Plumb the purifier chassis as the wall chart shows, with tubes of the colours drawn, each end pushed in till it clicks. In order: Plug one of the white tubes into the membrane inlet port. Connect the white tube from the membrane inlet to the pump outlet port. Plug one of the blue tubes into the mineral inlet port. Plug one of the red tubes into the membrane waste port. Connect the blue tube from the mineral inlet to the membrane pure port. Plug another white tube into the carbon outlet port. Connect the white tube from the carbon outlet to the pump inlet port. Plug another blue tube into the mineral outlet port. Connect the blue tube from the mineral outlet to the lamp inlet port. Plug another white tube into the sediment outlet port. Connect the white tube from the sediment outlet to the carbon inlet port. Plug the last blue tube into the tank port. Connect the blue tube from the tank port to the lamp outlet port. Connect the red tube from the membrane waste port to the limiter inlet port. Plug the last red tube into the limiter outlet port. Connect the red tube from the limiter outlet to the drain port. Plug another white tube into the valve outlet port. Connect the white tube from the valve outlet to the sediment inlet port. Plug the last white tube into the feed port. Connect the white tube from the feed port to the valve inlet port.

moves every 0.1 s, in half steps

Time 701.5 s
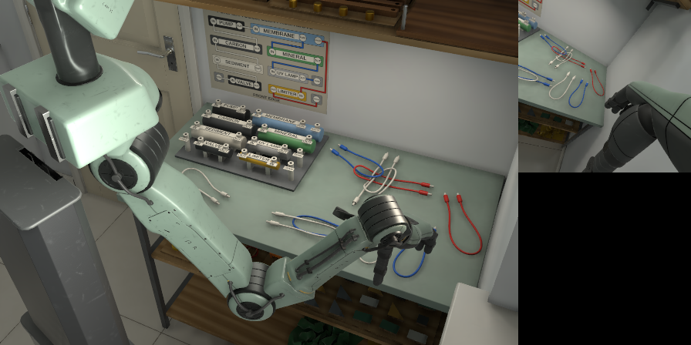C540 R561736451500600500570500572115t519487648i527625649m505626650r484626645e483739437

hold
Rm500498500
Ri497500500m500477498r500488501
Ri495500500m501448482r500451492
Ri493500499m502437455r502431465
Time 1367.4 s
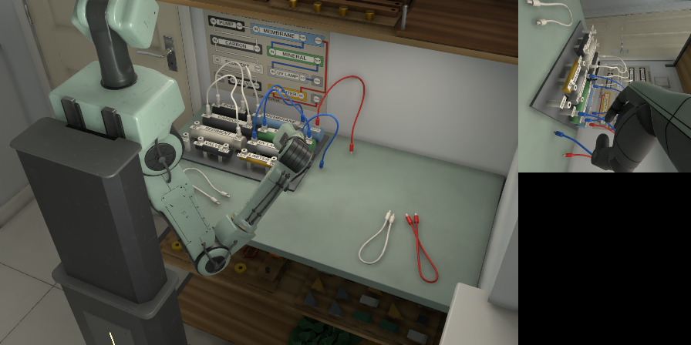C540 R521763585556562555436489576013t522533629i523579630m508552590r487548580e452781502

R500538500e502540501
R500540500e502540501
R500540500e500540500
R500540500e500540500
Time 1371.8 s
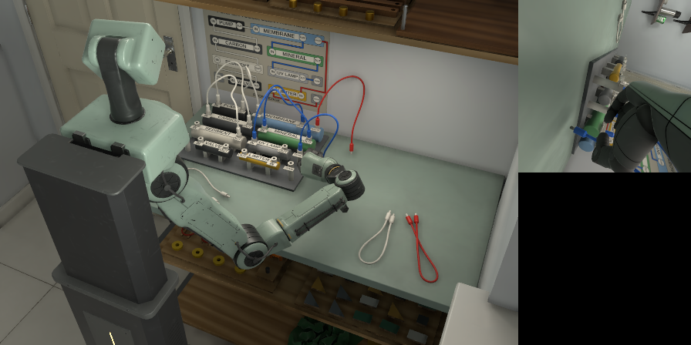C540 R537795608525535590404498528010t522536629i524577630m508552590r487549580e476789513

R508526513508484494500
R506522513506490496500
R505516510503494497500
R502508507
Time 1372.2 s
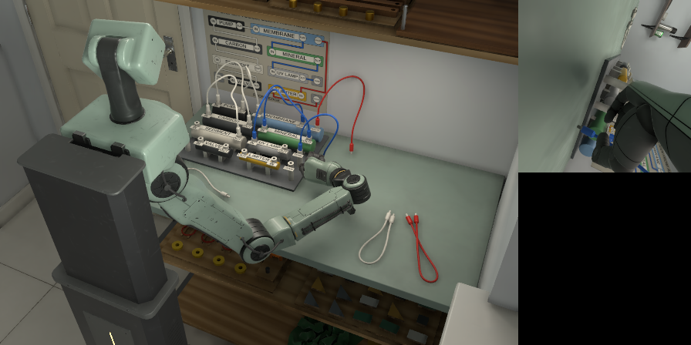C540 R538799611519531593402500520010t522536629i524577630m508552590r487549580e481786515

hold
R500500500500500500500
hold
hold
hold
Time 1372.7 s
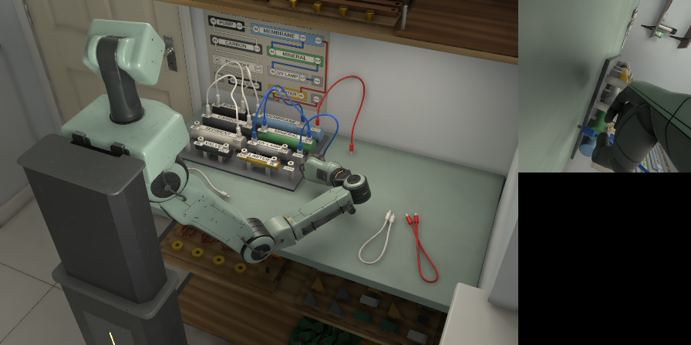C540 R538799611519531593402500520010t522536629i524577630m508552590r487549580e481786516

hold
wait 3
R501500511t500501500i500499500
R503502522t500502499i500498499m500500499
R505502527t500501500i500499500m500501500
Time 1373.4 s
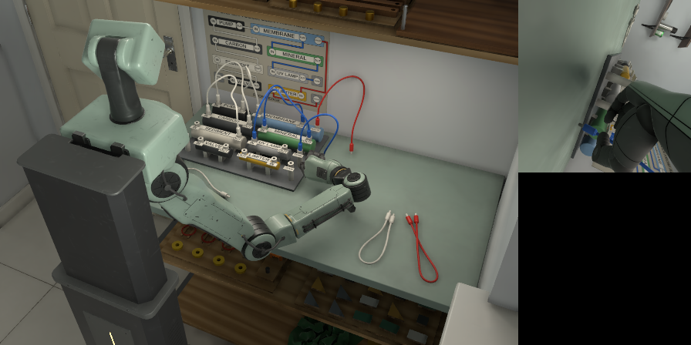C540 R539800614519531593402500520009t522537628i524576630m508552589r487549580e482785517

R506502525m500501500
R505500523m500500501
R504500518
hold
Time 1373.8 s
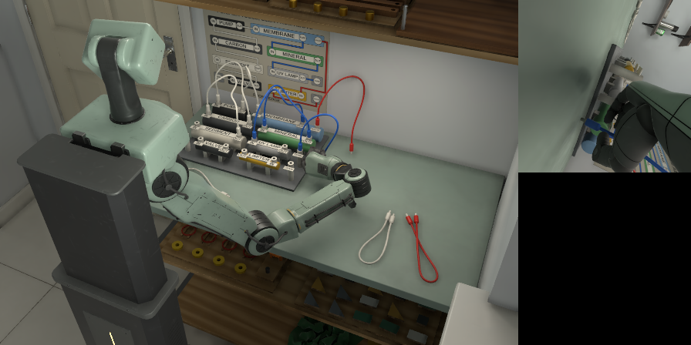C540 R540800619519531593402500520009t522537629i524576630m508553590r487549580e484783520

hold
R500500500
hold
Rt500501500i500498500
R499500502t500504500i500495500
R501500504
